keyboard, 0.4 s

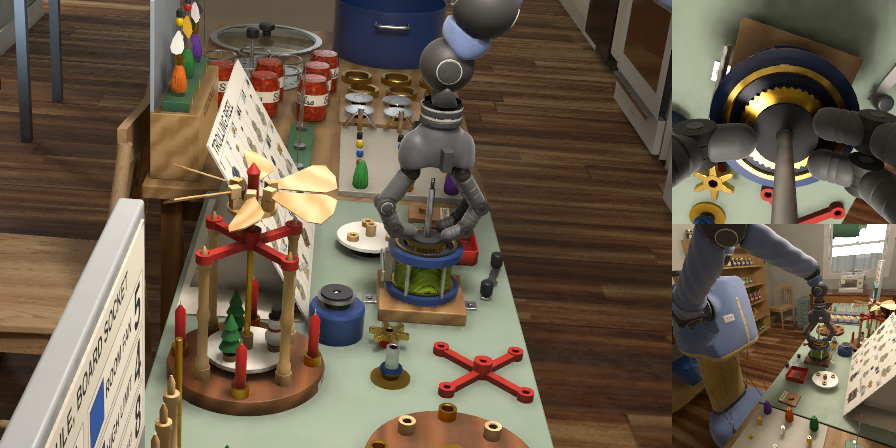R 182 693 1502, -1 100 0, 97 1 24, 34, tips 0 -29 159, 15 28 160, -15 27 161. Base. Camera 807, 3 41 91, 100 -7 0

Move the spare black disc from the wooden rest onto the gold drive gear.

> f1 x15 thumb 0 -13 5 index 0 9 4 middle 0 9 4
